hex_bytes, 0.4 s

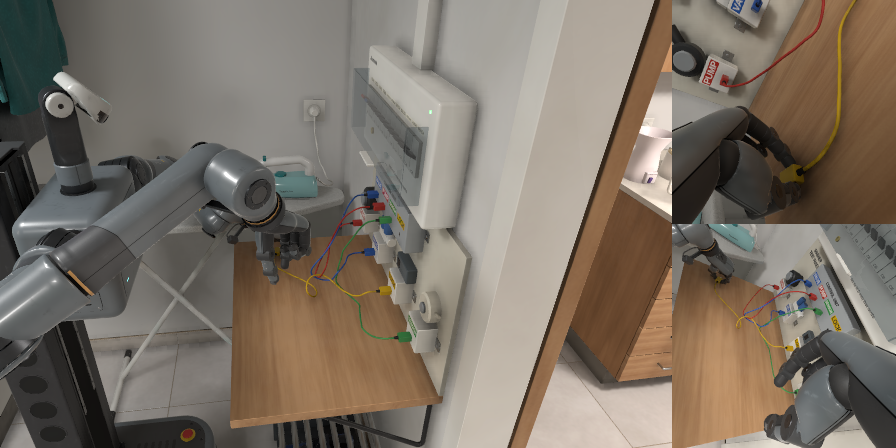R -76 481 677, 4 100 -7, 45 5 89, 18, tips 17 23 123, 26 70 125, 6 44 74, -13 40 66. L -151 796 1220, 5 93 37, -100 7 -6, 5, tips 17 -31 123, 25 -61 125, 6 -45 64, -14 -43 57. Base. Camera 815, 2 50 87, 100 -3 0

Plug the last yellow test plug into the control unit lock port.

800800800800800800D108008008008008008008008008008008008008118007F08A060F7F5FFF80581080E80D7E780D8008007EE800800800800800800
